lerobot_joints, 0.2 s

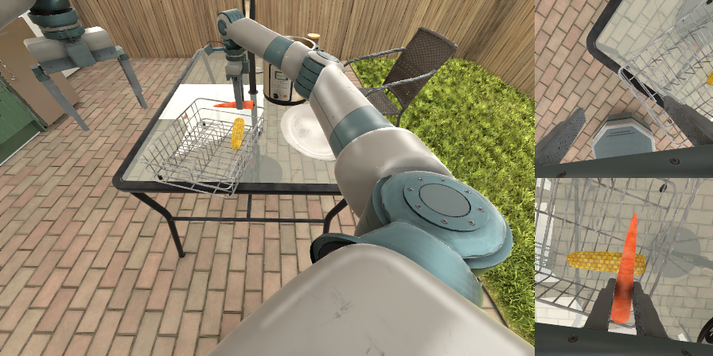R joints 84 44 -69 52 76 -101 -35, 737 -513 160, -1 0 -100, 65 -76 0, 27. L joints 104 -10 -84 41 -84 103 -128, 706 -105 307, 0 0 -100, 0 -100 0, 128. Torso joints 593. Camera 113 -57 595, 47 -46 -76, -69 -72 0
{"right_j1.pos": 84.4, "right_j2.pos": 43.8, "right_j3.pos": -68.9, "right_j4.pos": 52.0, "right_j5.pos": 75.8, "right_j6.pos": -101.0, "right_j7.pos": -34.7, "right_grip.pos": 21, "left_j1.pos": 103.9, "left_j2.pos": -9.6, "left_j3.pos": -83.7, "left_j4.pos": 41.2, "left_j5.pos": -83.9, "left_j6.pos": 102.7, "left_j7.pos": -127.7, "left_grip.pos": 100, "t1.pos": 592.9}

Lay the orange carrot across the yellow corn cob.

{"right_j1.pos": 84.8, "right_j2.pos": 41.3, "right_j3.pos": -69.3, "right_j4.pos": 49.4, "right_j5.pos": 75.1, "right_j6.pos": -100.2, "right_j7.pos": -38.8, "right_grip.pos": 13, "left_j1.pos": 103.9, "left_j2.pos": -9.6, "left_j3.pos": -83.7, "left_j4.pos": 41.3, "left_j5.pos": -83.9, "left_j6.pos": 102.7, "left_j7.pos": -127.6, "left_grip.pos": 100, "t1.pos": 592.9}
